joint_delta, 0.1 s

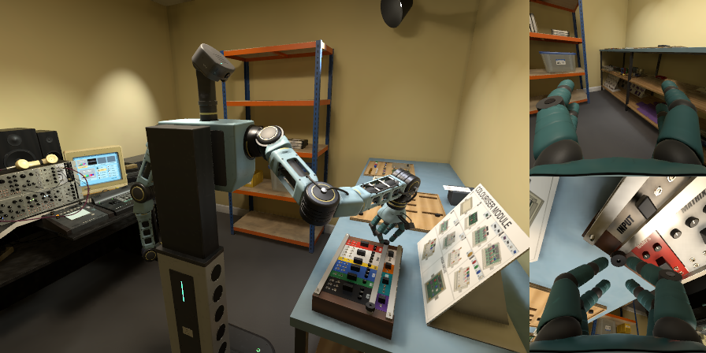R joints -52 41 65 97 77 -92 -165, 200 -600 932, 20 17 -96, -64 77 0, 23, tips 18 -20 131, 19 19 131, -19 19 131, -19 -19 131. L joints -9 35 -80 38 48 96 88, 205 260 733, 83 -54 10, -55 -84 4, 112, tips 19 66 131, 19 -66 131, -19 -66 131, -19 66 131. Torso joints 766. Base. Camera -730 -601 1401, 86 42 -28, 44 -90 -2

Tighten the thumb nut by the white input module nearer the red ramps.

R499501500499501499491500t500501500i500500500m500500499r500501500 L500500500501500500500500 B500500500
